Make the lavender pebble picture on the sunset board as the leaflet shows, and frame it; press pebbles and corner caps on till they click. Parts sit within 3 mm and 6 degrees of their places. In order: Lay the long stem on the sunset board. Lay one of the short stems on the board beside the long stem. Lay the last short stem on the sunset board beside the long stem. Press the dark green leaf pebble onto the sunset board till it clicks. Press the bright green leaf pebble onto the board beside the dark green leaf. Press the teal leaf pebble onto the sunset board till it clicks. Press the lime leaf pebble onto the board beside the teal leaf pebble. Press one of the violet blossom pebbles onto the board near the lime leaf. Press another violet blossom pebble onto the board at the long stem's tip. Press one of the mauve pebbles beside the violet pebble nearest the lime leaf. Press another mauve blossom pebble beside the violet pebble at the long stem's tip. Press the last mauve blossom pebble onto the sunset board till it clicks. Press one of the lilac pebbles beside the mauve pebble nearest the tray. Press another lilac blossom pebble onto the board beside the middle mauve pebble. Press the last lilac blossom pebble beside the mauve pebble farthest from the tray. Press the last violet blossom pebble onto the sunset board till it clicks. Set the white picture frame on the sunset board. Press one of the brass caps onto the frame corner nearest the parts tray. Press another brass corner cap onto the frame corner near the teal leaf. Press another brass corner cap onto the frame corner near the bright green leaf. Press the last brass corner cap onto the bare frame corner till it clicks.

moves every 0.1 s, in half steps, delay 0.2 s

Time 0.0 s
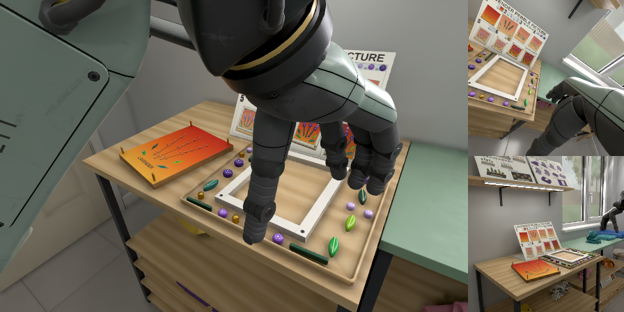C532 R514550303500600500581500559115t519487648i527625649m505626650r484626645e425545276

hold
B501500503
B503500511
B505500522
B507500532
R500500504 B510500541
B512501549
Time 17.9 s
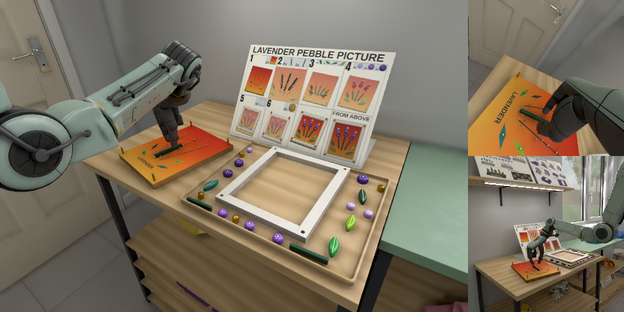C532 R449590420500600500450500586009t520536648i521576650m508552588r486549579e426542321

R540490444500548502500
R545494439498552500500
R545494439498554498500
R545494439498554498500
R545494437498554500500
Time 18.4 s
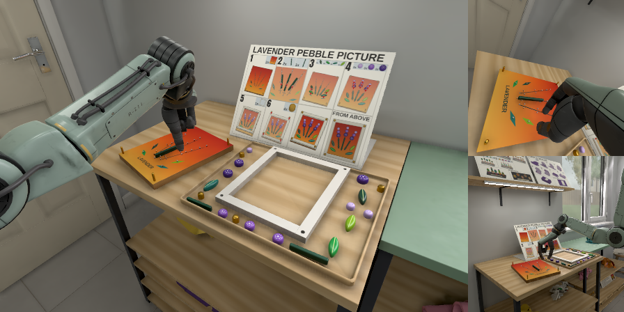C532 R459586406499600500489500599009t520536648i521576650m508552589r486549579e420545308

R547496437500554500500
R547498439500554498500
R545498439498554498500
R545498439498554498500
R545500439498554498500
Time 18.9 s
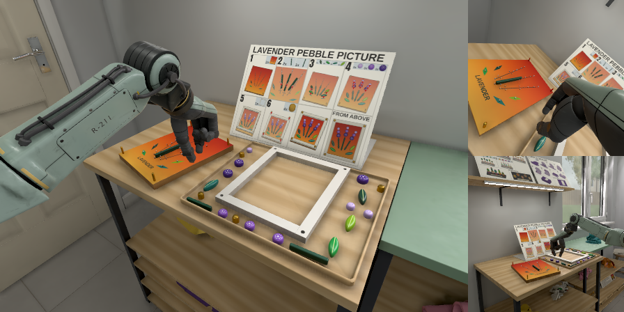C532 R473585386499600501545499589009t520536648i521576650m508552589r486549579e409546293

R545502439498554500500
R545502439498554500500
R547502439498554498500
R547504439498554498500
R545506439496554500500
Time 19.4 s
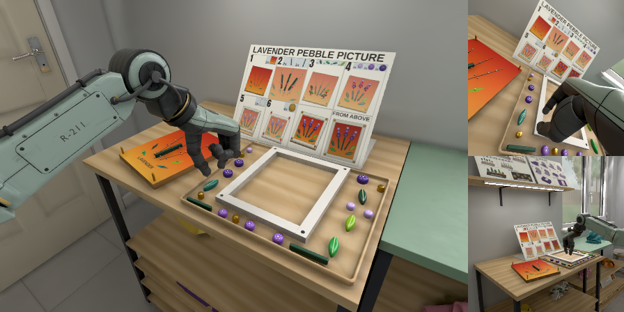C532 R485584369499600502584500554009t520536648i521576650m508552589r486549579e404546288

R545508439496554500500
R547508439498554498500
R547508439498554498500
R545508439498554500500
R545512441496552500500
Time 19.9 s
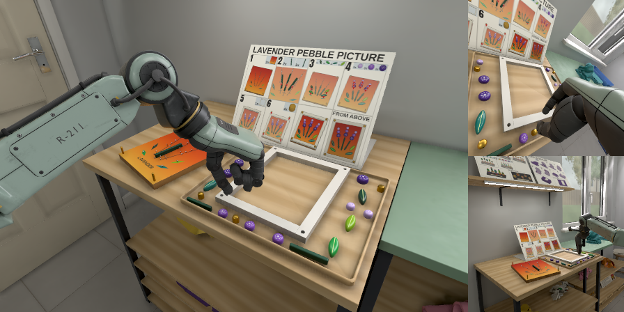C532 R498586351500600502600500505009t520536648i521576650m508552589r486549579e404546289

R542516444496548500500
R535518454498542500500
R528520463498534500500
R519522474498524500500
R514520483498516500500
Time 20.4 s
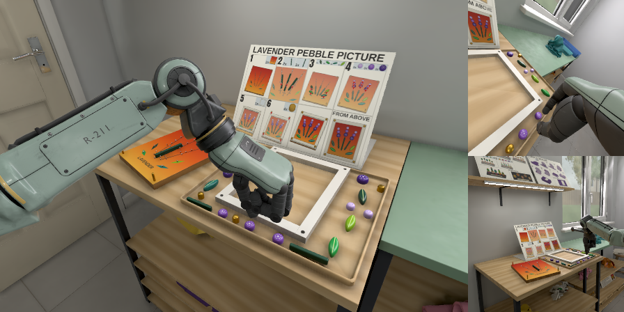C532 R508590338500600501594501466009t520536648i521576650m508552589r486549579e408546293

R507514491498508500500
R502510496
R500506498
hold
R500502500500502500500
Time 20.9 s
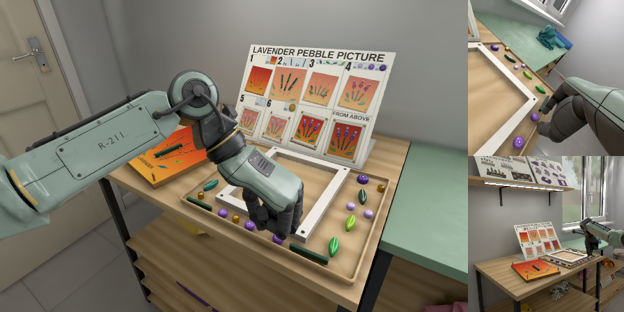C532 R510594335500600500590500456009t520536648i521576650m508552589r486549579e411546295

hold
R500500500
hold
hold
R508498497497502494500
R517498494495504489500
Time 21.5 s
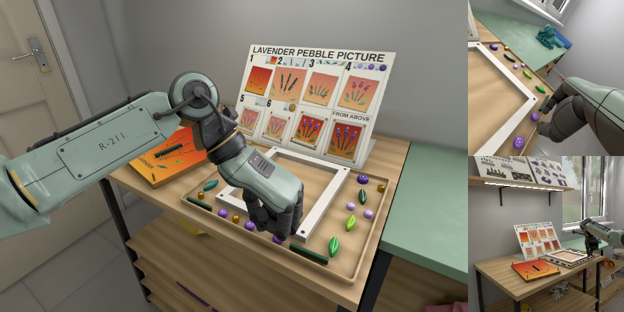C532 R510594335500600500590500455009t520536648i521576650m508552589r486549579e411546295

R521500492493506487500
R523502490492508485500
R525502491492508485500
R525504491492506485500
R527506489493508489500
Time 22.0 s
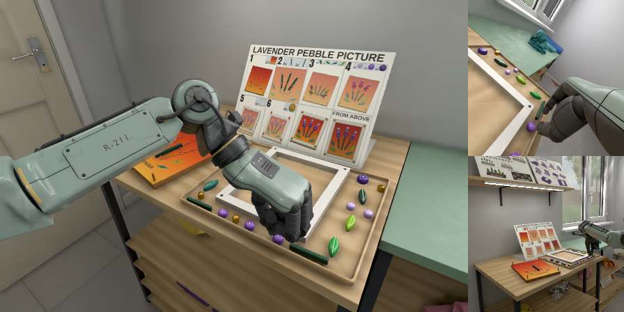C532 R517594332512599493586486451009t520536648i521576650m508552589r486549579e412546296

R525506489496508496500
R515510494
R504514498
R500512500
R500508500
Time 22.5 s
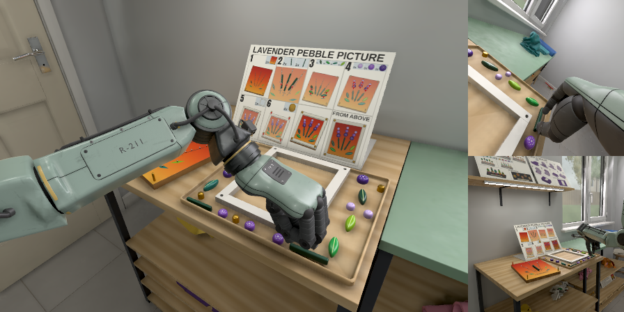C532 R522597330516598489583481447009t520536648i521576650m508552589r486549579e415546298

R502504498
R507502495
R509502493t500500501
R509502495
R509504495
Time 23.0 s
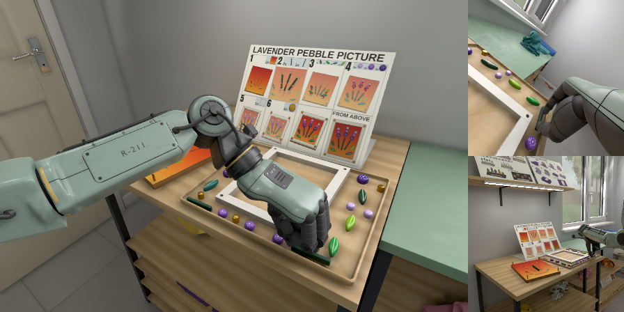C532 R523598329516598489583481447009t520536648i521576650m508552589r486549579e415546298

R509504493
R509504493
R509502493502500500500
R507496495505500507500t500499500
R504490496508500515500
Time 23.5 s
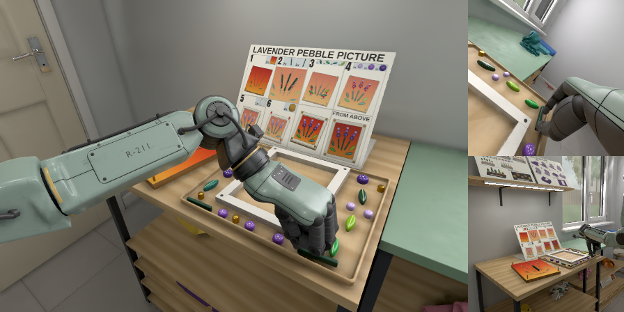C532 R525598327516598490583481447008t520537649i521576650m508552589r486549579e416546299

R505488494510500517500
R507488491510500515500
R507490489507502513500
R507492489505502509500
R507494493
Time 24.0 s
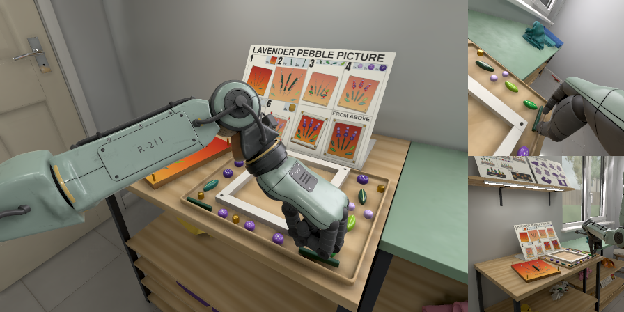C532 R526595326502600499584498446009t519536649i521576650m508552589r486549579e421546300

R505496494
hold
R500500498
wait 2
R506502503500496500500t500498500i499503500
R511506505500492500500t500494500i499506500
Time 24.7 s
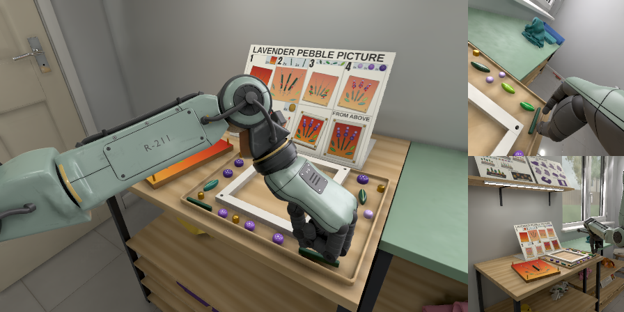C532 R527594324500600500584500446009t519536649i521576650m508552589r486549579e422546300

R510504503t500491500i499509500
R504502502500496502500t500490500i499510500
R502502502t500489500i499511500
Rt500489500i499511500
Rt500489500i500511500
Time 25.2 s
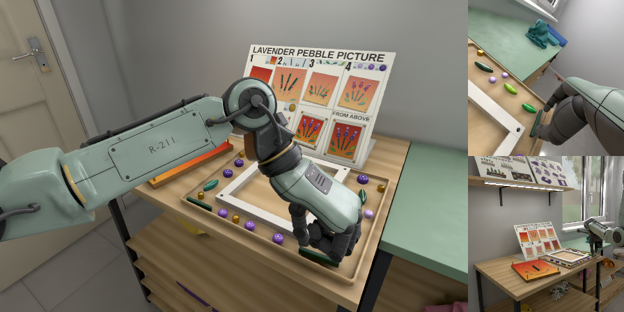C532 R529595325500600500586500450025t519525649i520587650m508552589r486549579e423546301

R500500500t500489500i500511500
Rt500491500i500509500
R500502500
hold
hold
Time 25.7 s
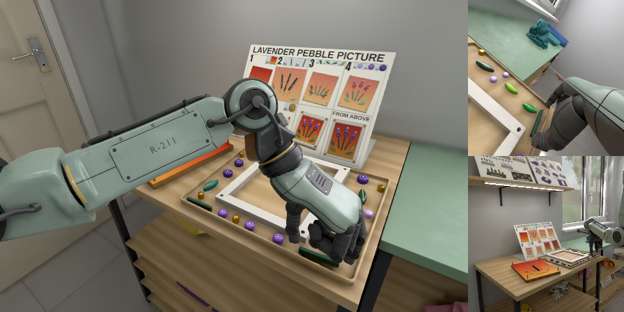C532 R529596325500600500586500450050t519509649i519604651m508552589r486549579e423546301

R500500500
R500502500
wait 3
R500502500
R500504500
R500506500
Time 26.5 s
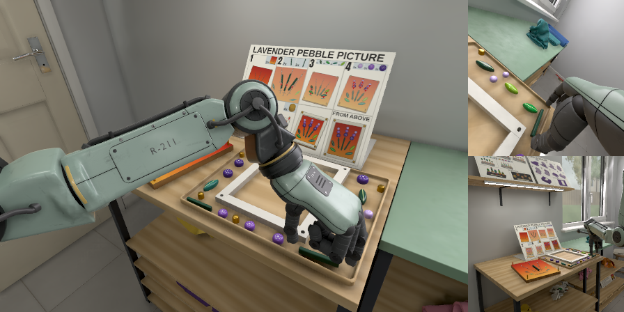C532 R529596325500600500586500450052t519508649i519605650m508552589r486549579e423546301

R500514500
R500524500
R500524500
R500518500
hold
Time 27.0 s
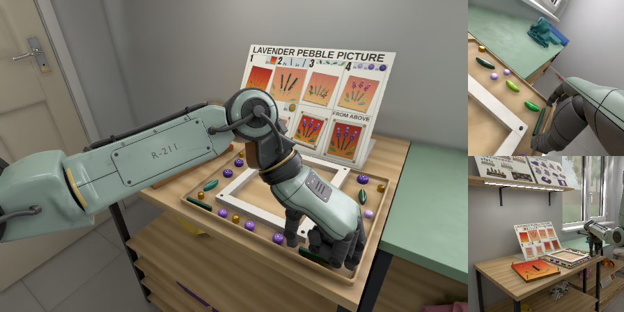C532 R529600325500600500586500450052t519508649i519605650m508552589r486549579e423546301

R498504500
R498504500500500500500i500500499
Rt500502500
Rt501507500i501495500m500500497r500500497
R500500500t501508500i501494501m500499496r500500496
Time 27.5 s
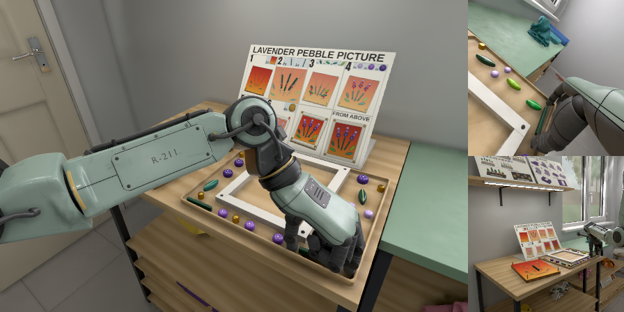C532 R529602325500600500586500450051t519508649i519604650m508552589r486549579e423546301

R500498500m500500496
Rt500506500i500494500m500500496r500500497
Rm500500496r500500497
Rt500505499m500500496r500500497
Rt500507499i500494499m500500496r500501497
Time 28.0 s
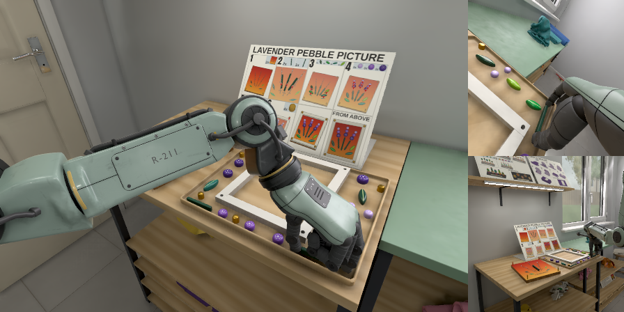C532 R530601325500600500586500450043t520514649i520600650m508552584r486549575e423546301

Rm500501497r500501497
Rm500501498
R500496500r500501498
R500492500
R500488500
